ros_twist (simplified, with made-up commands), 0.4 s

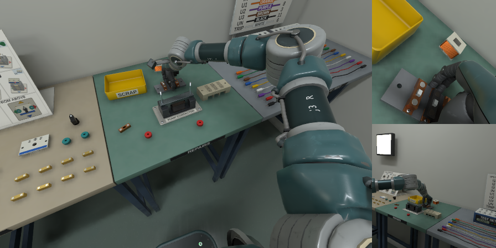R 719 -147 18, 0 0 -100, 99 12 0, 52, tips 15 13 124, 24 80 125, 6 81 125, -10 42 56, -22 42 51. Base. Camera 128 -28 482, 59 -20 -79, -32 -95 0

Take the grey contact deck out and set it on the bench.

twist: {linear: {x: 0.000, y: 0.000, z: -0.010}, angular: {x: 0.00, y: 0.00, z: 0.00}}
gripper: {position: 0.038}
thumb: {thumb_x: -0.001, thumb_y: -0.049, thumb_z: 0.011}
index: {index_x: 0.001, index_y: 0.025, index_z: 0.006}
middle: {middle_x: 0.001, middle_y: 0.022, middle_z: 0.006}
ring: {ring_x: 0.001, ring_y: 0.003, ring_z: -0.002}
little: {little_x: 0.000, little_y: 0.000, little_z: 0.000}
cmd_vel: {linear: {x: 0.000, y: 0.000}, angular: {z: 0.000}}
